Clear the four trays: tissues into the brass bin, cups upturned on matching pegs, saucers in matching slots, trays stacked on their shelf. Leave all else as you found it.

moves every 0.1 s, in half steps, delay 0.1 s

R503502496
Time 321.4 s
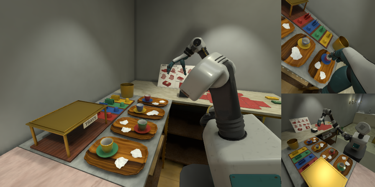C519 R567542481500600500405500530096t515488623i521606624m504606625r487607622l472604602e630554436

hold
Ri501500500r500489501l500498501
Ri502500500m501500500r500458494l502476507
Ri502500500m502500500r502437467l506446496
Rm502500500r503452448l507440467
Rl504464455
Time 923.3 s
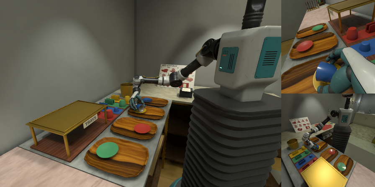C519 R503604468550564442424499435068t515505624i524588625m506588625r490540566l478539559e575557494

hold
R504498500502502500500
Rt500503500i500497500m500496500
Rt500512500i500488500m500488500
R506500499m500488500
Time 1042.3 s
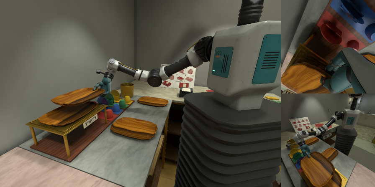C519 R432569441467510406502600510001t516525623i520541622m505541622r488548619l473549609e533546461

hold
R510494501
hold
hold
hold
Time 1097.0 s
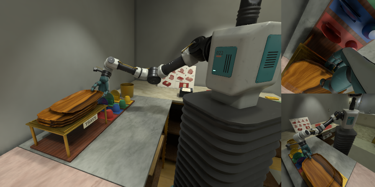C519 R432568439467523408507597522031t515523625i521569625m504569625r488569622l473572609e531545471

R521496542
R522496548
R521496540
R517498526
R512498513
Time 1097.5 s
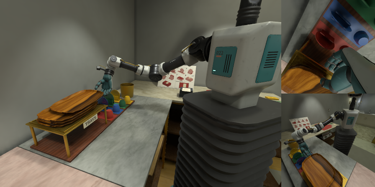C519 R435568448467524409508597523030t515524625i521569625m504569625r488570622l473572609e534541478

hold
hold
R508498501
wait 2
R506492501
R504486500
R498474498
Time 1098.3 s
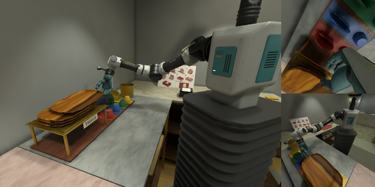C519 R435568449467524409508597523030t515524625i521569625m504569625r488570622l473572609e535540479

R496464497
R493464493
R495470489
R496482482
R499492478
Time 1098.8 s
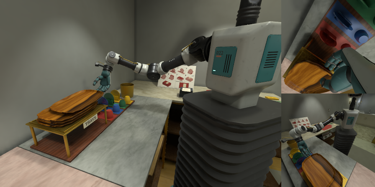C519 R432561447467524409508597523030t515524625i521569625m504569625r488570622l473572609e531539476

R499498474
R496498470
R494498467
R494498465m499500500
R494500465
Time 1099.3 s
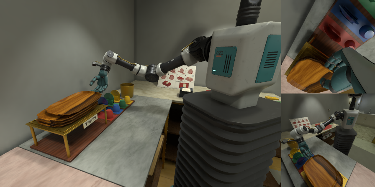C519 R430560440467524409507597523030t515524625i521569625m504570625r488570622l473572609e527542470

R494500467
R496502470
R499504476
R500502482
R503502492m501500500
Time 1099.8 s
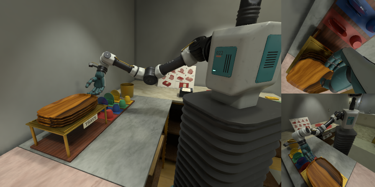C519 R427561432467524409508597523031t515524625i521570626m503570625r488570622l473572609e524544463

hold
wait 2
Rm500501501
hold
R507498507t500488500i500514500m500514501r500512500l500511500
R512496519t500477500i500530499m500530500r500522500l500520499
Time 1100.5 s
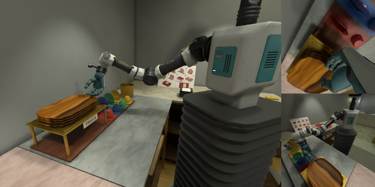C519 R427561431467524409507597523030t515524625i521569625m504569625r487570622l473573609e524545462

R516484528t500469499i500544495m500543497r500523501l499525495
R518464534i500525497m500528497r500519499l500517494
R519446536t500488498i500505499m500508499r500513499l500510495
R521438536t500496499i500495502m500496501r500509499
R521436536i500496502m500495502
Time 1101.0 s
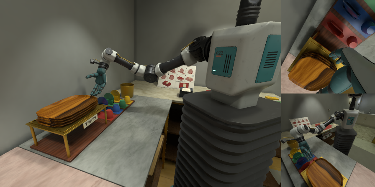C519 R429554438467524409508597523096t515491624i521607623m504608624r487602622l473600605e525541468

R521438538500500500500
R521442536
R520446534
R518456528
R515468520
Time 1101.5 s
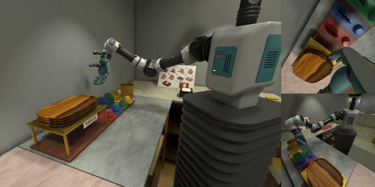C519 R432540447468525409508597523096t515490623i521603625m504604625r487605622l472601604e526533475

R511482511
hold
hold
hold
hold
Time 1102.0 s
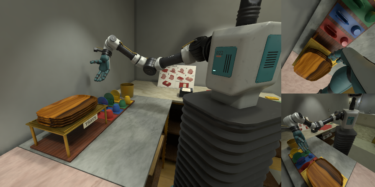C519 R433537449468525409508597523096t515490623i521603625m504604625r487605622l472601604e526530476

hold
hold
hold
hold
hold
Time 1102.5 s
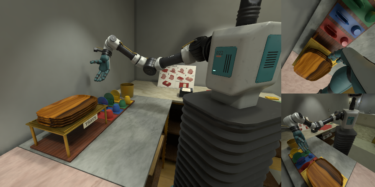C519 R433537449468524409508597523096t515490623i521603625m504604625r487605622l472602604e526530476

done
